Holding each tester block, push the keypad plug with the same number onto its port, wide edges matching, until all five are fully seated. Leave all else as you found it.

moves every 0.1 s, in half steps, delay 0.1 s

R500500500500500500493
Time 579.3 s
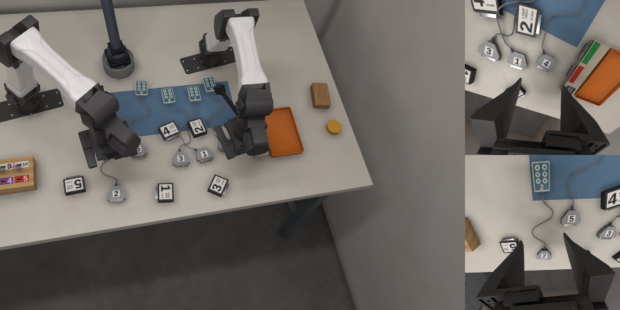C563 R452771389499600502592500540075 L538770401499600501592501539075

R507500501501504493500 L496500502499508501500
R516500504502510480493 L489500503496518504497
R534504510504518457500 L483502509490538510500
R553502514507526436494 L477504516486558515500
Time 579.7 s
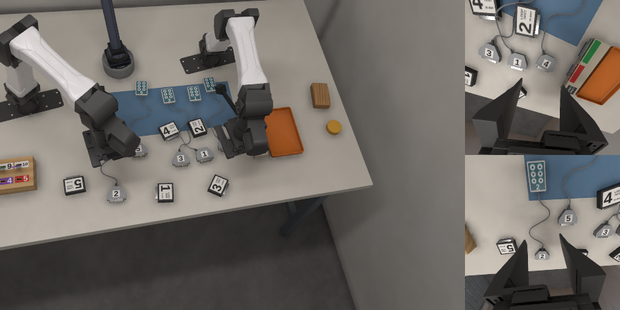C563 R454772390505600502593494537061 L537771401498600500594502534072

R571502517511528417500 L474506519479574516500
R584502518515526407493 L472508521477584516500
R589506522521518407500 L471510522472588515500
R589514522523508410493 L470512524469590515496
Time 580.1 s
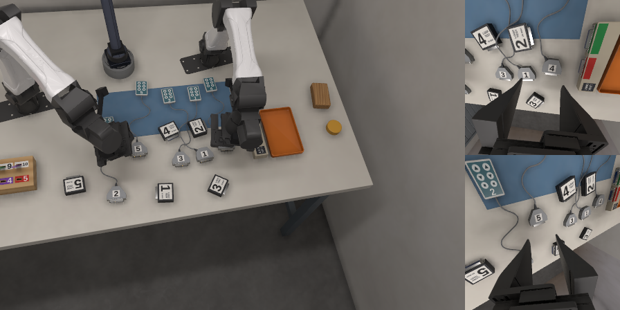C563 R467773392550586504584450521048 L533773405487599493599512491072

R586512525525496414500 L470512524468590514500
R585506532525486414500 L468514522465590514500
R578502534523478423500 L468514520462588511500
R563508532519474436500 L467512521459586509500
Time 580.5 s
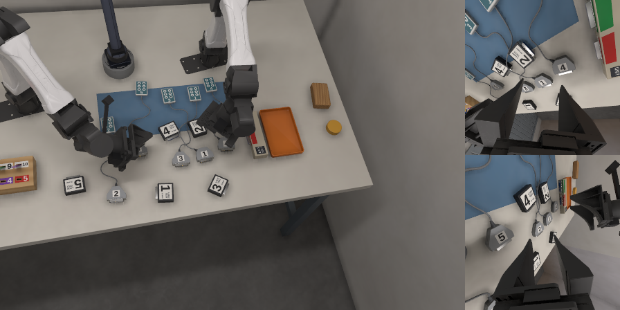C563 R483774396586548514546413514041 L529775409473595486580514441068

R545508525512474454500 L467514524459580509500
R531504523507480471500 L464520527463570507500
R516502518505486486500 L460530531473550505500
L456540538483530503500
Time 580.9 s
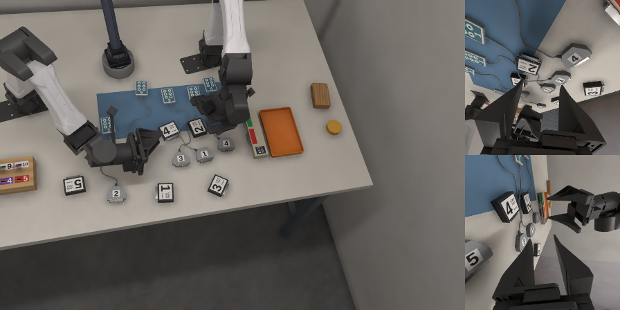C563 R491774398594523527520403513041 L524778413461590480546500411068

L460540537
L473532529494506500500
L485520516
L492510509
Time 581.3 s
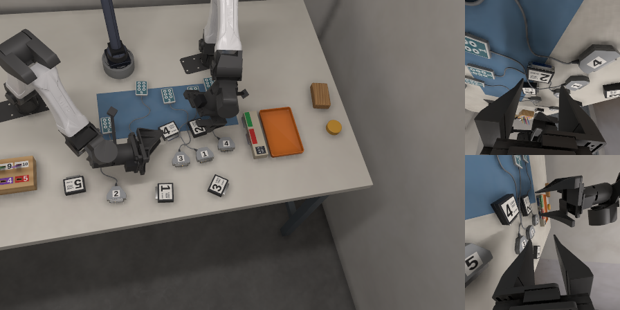C563 R491774399593522528519403512041 L518784418459589479538496408068

hold
hold
L497502503
L494510503501500501500
L493520502503500503500
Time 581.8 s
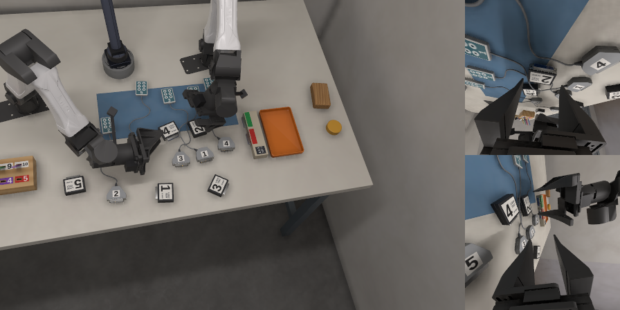C563 R491774399593522528519403512041 L518785418459589479538496408068

L492534500
L490546499502500504500
L492546503
L493538505
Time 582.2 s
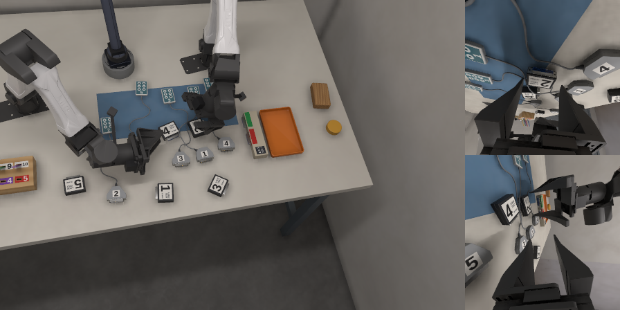C563 R491774399593522529519403512041 L517789418458588479538496408068

L494524503
hold
hold
hold
